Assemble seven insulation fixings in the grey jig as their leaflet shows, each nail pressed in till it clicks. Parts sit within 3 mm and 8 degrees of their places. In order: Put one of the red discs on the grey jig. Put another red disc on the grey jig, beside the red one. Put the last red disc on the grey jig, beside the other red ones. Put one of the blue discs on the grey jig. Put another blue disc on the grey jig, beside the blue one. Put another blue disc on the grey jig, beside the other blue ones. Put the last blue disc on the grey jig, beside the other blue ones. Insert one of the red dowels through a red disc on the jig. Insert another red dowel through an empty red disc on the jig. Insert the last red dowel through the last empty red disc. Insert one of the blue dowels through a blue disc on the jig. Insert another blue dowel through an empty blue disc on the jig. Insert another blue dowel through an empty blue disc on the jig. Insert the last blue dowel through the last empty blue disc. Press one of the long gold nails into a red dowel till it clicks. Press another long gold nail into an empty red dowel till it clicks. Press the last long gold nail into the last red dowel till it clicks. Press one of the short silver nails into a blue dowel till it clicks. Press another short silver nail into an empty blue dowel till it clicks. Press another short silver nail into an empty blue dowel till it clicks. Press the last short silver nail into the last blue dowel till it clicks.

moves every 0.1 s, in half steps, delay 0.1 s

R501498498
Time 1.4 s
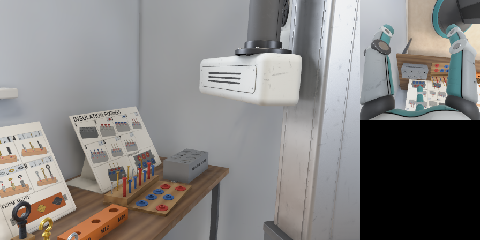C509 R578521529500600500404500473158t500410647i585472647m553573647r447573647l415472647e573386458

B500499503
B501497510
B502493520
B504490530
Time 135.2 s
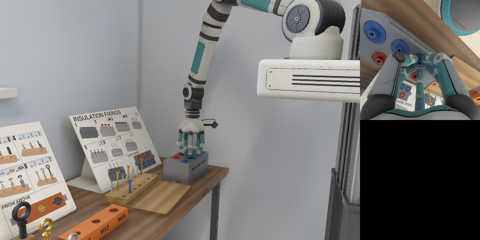C509 R514580556500600500431500427025t500479646i519494647m512517647r488517647l480494647e540429516

R456458440
R438476423i501500500
R432492417500498500500
R431498415
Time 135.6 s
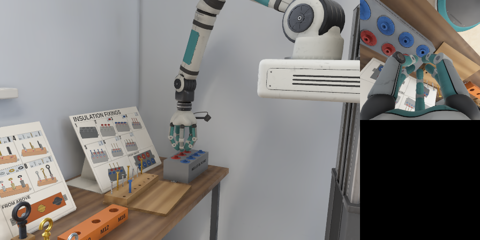C509 R501573541500600501432500427025t500480646i519494647m512517647r488516647l481494647e533420505

R432498412498498501500
R432498412498498501500
R432498412498498501500
R433498414
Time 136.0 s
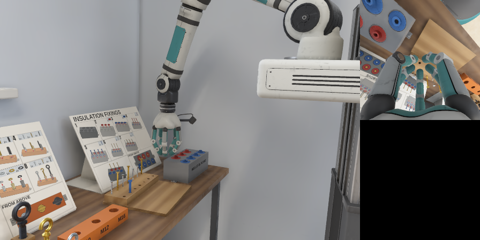C509 R486573522500600500433500426025t500480646i520494647m512517647r488516647l481494647e523419494

R433498414500498500500
R433498414500496500500
R433498414
R438500421
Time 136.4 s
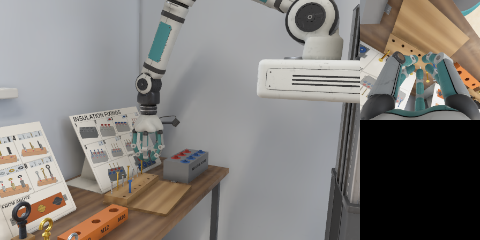C509 R470573503501600501434501425025t500480646i520494647m512517647r488516647l481494647e514420481

R443498430
R458498446
R473498463
R487498483
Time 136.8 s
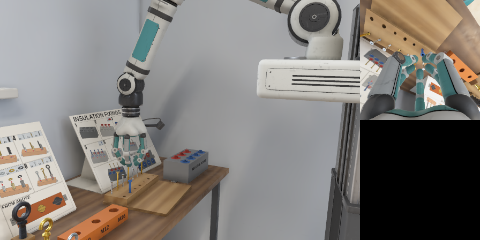C509 R460573490501600501434501425025t500480646i520494647m512517647r488516647l481494647e510422473

R497498497
hold
hold
hold
hold
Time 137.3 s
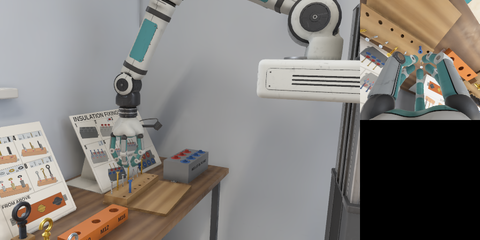C509 R460573490500600500434500425025t500480646i520494647m512517647r488516647l481494647e509423473

hold
R505498502
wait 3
R507524502
R511548502
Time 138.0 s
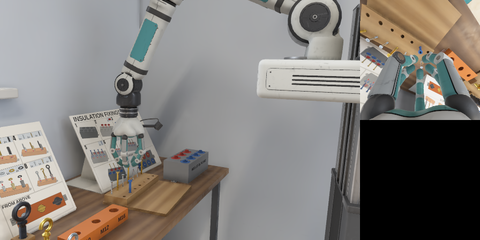C509 R460573490500600500434500425025t500480646i520494647m512517647r488516647l481494647e510422473

R512558504
R508554503
R507540502
R504524500
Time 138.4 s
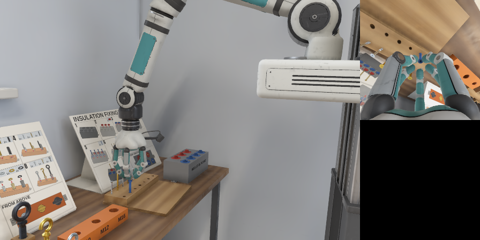C509 R462586490501600500434500425025t500480646i520494647m512517647r488516647l481494647e505433475

hold
hold
R501498502t500501500i498500500m499498500r502498500l502501500
Rt500505500i495501500m497495500r504496500l505502500
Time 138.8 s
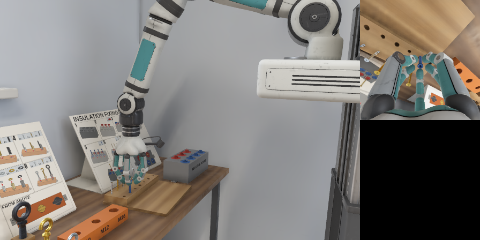C509 R462588490500600500434500425025t500480646i520494647m512517647r488516647l481494647e505434475

Rr504496500
Rt500505501i495502500m497495500r504495500l506502500
Rt500505500i494502499m496495499r503495499l506501499
Rt500502500i498501499m499499499r501498499l502500499
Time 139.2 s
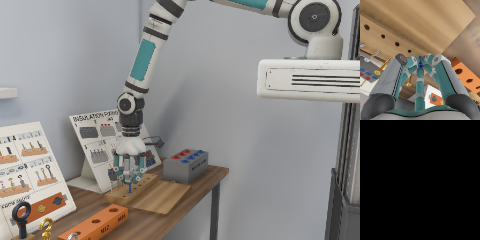C509 R462588490500600500434500425014t500485647i515495647m509512647r492512647l486496647e505434475

Rt500504498i494502497m496495497r504494497l506502497
Rt500507496i490503494m494491494r507491494l510504494
R503496501t500509495i488504493m492489493r508489492l512504493
R503488501t500508495
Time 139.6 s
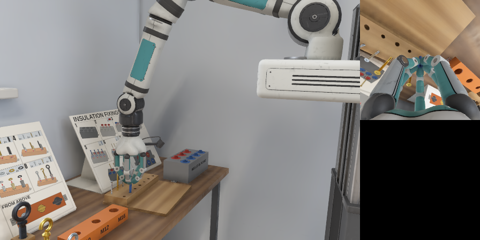C509 R462588490500600500434500425009t500487647i513496646m508510646r493510646l489496646e505434475

R502476499m493491494r507490493
R502460499r506491494
R503444501
R503426501
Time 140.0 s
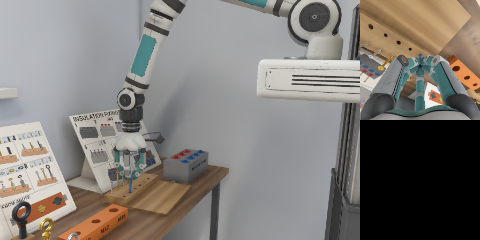C509 R462582490500600500434500425008t500487646i512496646m507510646r493509646l489496646e508427474

R503414503
R510408509
R519410521
R539442547
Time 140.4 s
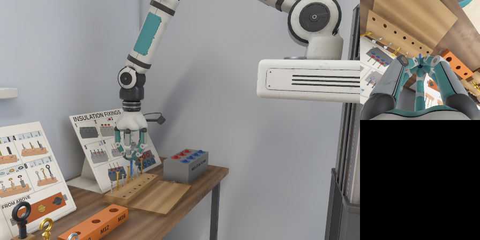C509 R463563492500600500434500425008t500487646i512496646m507510646r493509646l489496646e516412473

R561478569500502500500
R569496580
R569498580500502500500
R569498580499502498500
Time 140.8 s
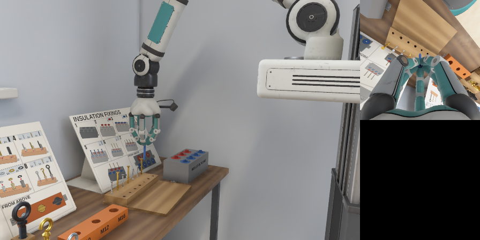C509 R474558504499600500434500425008t500487646i512496646m507510646r493509646l489496646e522409479

R569498580499502498500
R569500581500502500500
R569500579502504499500
R566498577
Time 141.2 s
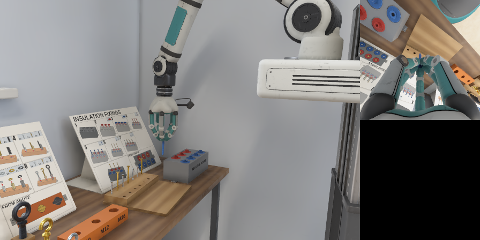C509 R490558524500600499432499427008t500487646i512496646m507510646r493509646l489496646e532408492

R565498574
R557498564
R546500553
R533502537
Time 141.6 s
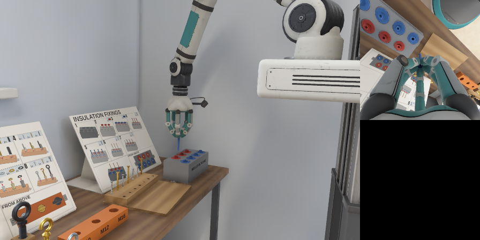C509 R503558540500600500432500427008t500487646i512496646m507510646r493509646l489496646e539408500

R522504524
R511502511
hold
hold
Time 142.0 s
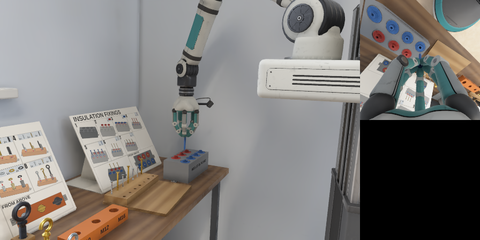C509 R507559544500600500432500427008t500487646i512496646m507510646r493509646l489496646e540409502

hold
R502498499
hold
Rt500507496i488503493r508491493
hold
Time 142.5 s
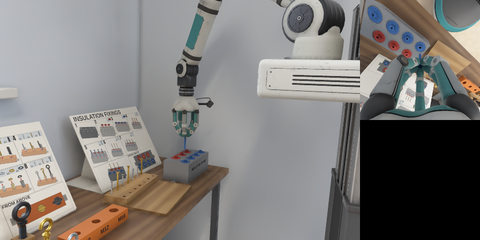C509 R507559544500600500432500427008t500487646i512496646m507510646r493509646l489496646e540409502

hold
hold
R501498497
hold
R501498497
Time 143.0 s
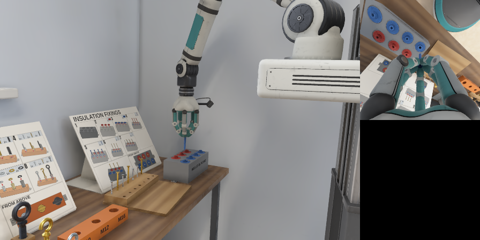C509 R507559544500600500431500427008t500487646i512495646m508510646r494510646l489496646e540409502

hold
Ri489504494m494490494r506490494
hold
R504508499
R509528501
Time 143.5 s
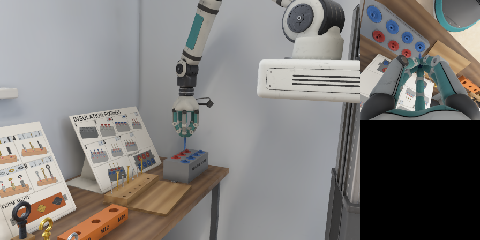C509 R507559544500600500431500427008t500487646i512495646m508509646r494509646l489496646e540410502

R509542501
R506544500
R504538499
R502530499501502502500
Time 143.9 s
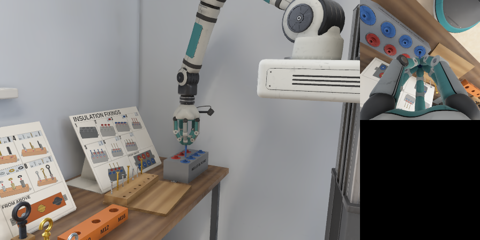C509 R508569544500600500431500427008t500487646i512495646m508509646r494509646l489496646e538416506

R502526499
R502528499i488505493m493491493l511503494
R502536499
R502544499
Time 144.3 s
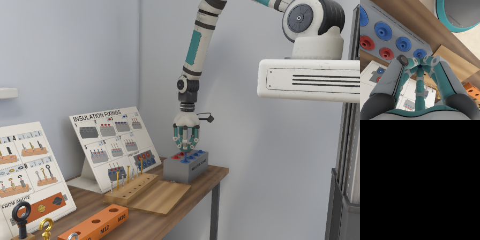C509 R508576544500600500431500428008t500487646i512496646m508509646r493509646l489496646e536422509

R502542499
R501532497
R501520497
hold
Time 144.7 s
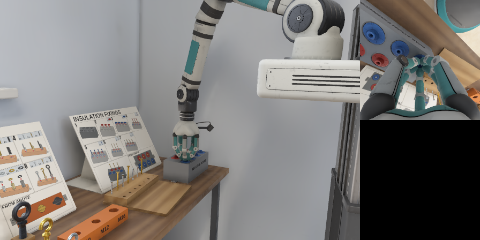C509 R508583544500600500431500428008t500487646i512496646m507509646r493509646l489496646e534428511

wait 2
Rt500504498i494502497m497496497r504495497l506502497
Rt500501500i499500500m499500500r500499500l501500500
Rt500499500i501500500m500501500r500501500l499500500
Rm501500500r500501500
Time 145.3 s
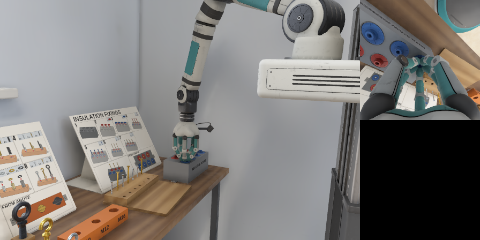C509 R508583544500600500431500428009t500486646i512496646m507510646r493509647l488496647e534428511

Rt500499499i501500499m501500499r500501499l499500499
Rt500499500i501499500m501501500
Rt500495500i505498500m503504500r497504500l495498500
Rt500492500i508498501m505506500r495508500l492498500
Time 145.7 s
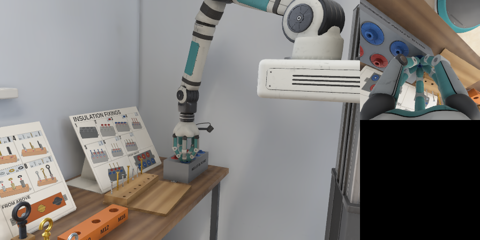C509 R508584544500600500431500428012t500485646i514495646m508511646r492511647l486495646e534428511

Rl494498500
R502498499t500497500i504499501m502504501r497504500
R502484499t500502500i499500500m499500501r500499500l501500500
R502460499m499499501
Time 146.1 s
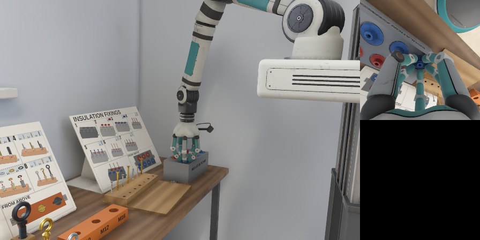C509 R508584544500600500431500428027t500478646i521493647m512516646r487517646l480493646e534428511

R500434500500498500500
R497414499r501499500
R478416493
R442438488500498500500
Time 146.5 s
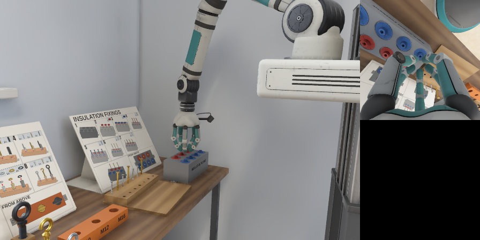C509 R507568544500600500431500427023t500480646i519494646m511516647r488515646l482494646e538415505

R413466484499496498500
R400486480
R396496480498498501500
R396498480499496503500
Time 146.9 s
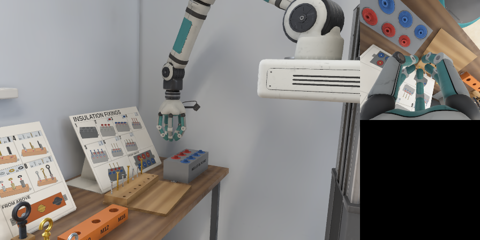C509 R488562541501600500433501426022t500480646i519494646m511516647r489515646l482494646e529417499

R403500482
R412508482500498500500
R433518487
R463528493
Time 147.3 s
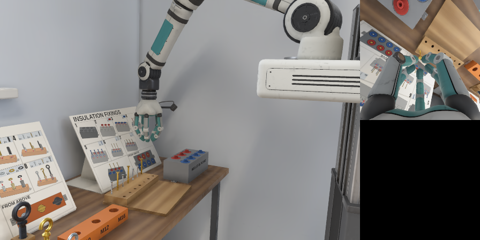C509 R467564537501600500434500424022t500481646i519494646m511516647r489515646l482494646e520426496

R489524498
R499512498
hold
R502498499
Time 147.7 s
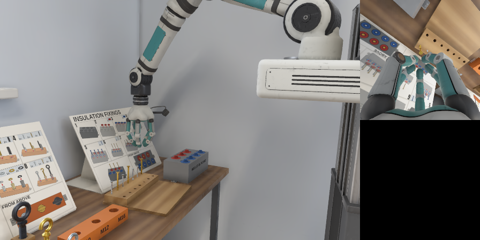C509 R464568536501600500434500425022t500481646i519494646m511516647r489515646l482494646e518429496

hold
hold
R506522500
R508548499
R507560497
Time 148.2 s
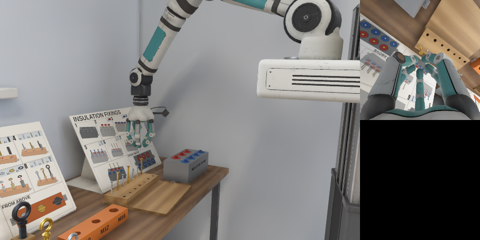C509 R464572536500600500434500425022t500481646i519494646m511516647r489515646l482494646e517432497

R506556498
R504540499
R504522499
R502508499
